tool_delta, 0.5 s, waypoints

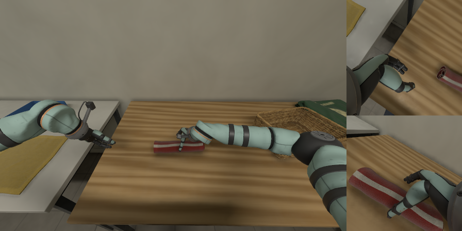R 31 482 376, -37 93 -7, -5 5 100, 81, tips 12 -11 103, 18 87 105, 3 90 105. L -251 387 292, 77 64 1, 61 -72 -32, 35, tips 13 -15 104, 17 -63 105, 3 -63 105. Base. Head 0 30. Camera 543, 0 64 77, 100 0 0

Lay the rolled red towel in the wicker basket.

R490502533500500500500t500500500i500502499m500500500 L498500499500500502501t500500500i500500500m500499500 B500500500 E500501
